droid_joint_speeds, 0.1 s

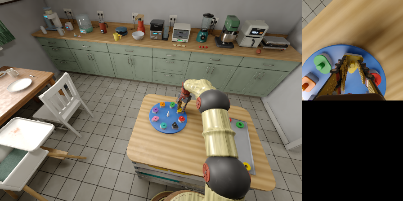R joints -15 47 20 60 0 53 43, 755 194 64, 0 0 -100, -48 -88 0, 30. Torso joints 307. Base. Camera 55 221 915, 62 22 -75, 33 -94 0

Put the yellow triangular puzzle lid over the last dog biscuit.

[-0.01, -0.10, -0.03, 0.04, -0.01, 0.10, 0.02, 0.47, 0.000, 0.000, 0.000, 0.00]
